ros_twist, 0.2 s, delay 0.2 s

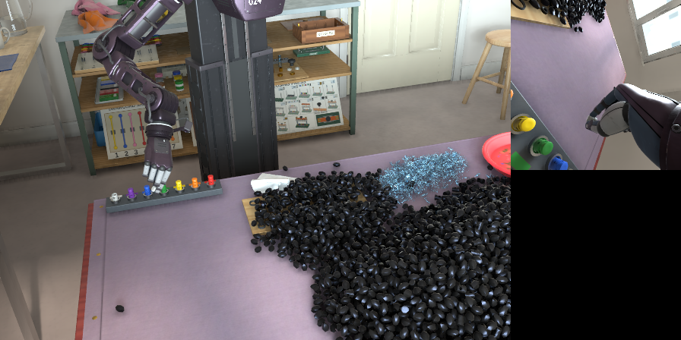R 311 -444 77, -10 -37 -92, 98 -20 -3, 0, tips 13 30 105, 13 49 106, 6 37 61, -9 34 54, -18 33 49. Base. Camera 1402 -781 733, -76 42 -49, 52 85 -7

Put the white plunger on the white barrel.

twist: {linear: {x: -0.078, y: -0.066, z: -0.001}, angular: {x: -0.66, y: 0.13, z: -0.14}}
gripper: {position: 0.000}
thumb: {thumb_x: 0.000, thumb_y: 0.000, thumb_z: 0.000}
index: {index_x: 0.000, index_y: 0.000, index_z: 0.000}
middle: {middle_x: 0.000, middle_y: 0.000, middle_z: 0.000}
ring: {ring_x: 0.000, ring_y: 0.000, ring_z: 0.000}
little: {little_x: 0.000, little_y: 0.000, little_z: 0.000}
cmd_vel: {linear: {x: 0.000, y: 0.000}, angular: {z: 0.00}}
